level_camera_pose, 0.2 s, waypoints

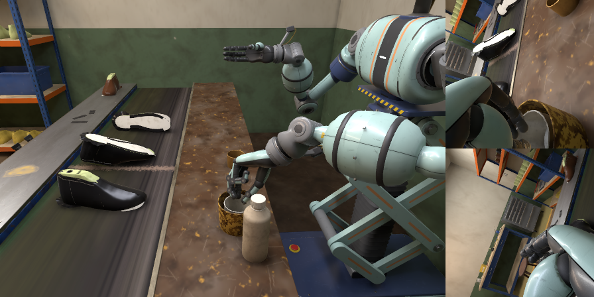R 53 132 1028, -73 -15 -66, -68 19 71, 96, tips 15 -12 123, 21 106 124, 4 106 125, -13 107 122. L 48 407 553, -31 91 -27, 68 1 -73, 9, tips 14 -39 124, 21 -63 125, 4 -63 125, -10 -43 56. Camera 1171, 0 45 89, 100 0 0
R513533507427485434432519571096t500500500i500500500m500500500r500500500 L512602388469591473568501427009t500500500i500500500m500500500r500500500

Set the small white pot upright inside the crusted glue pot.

L512601388469591473568501427009m500500501
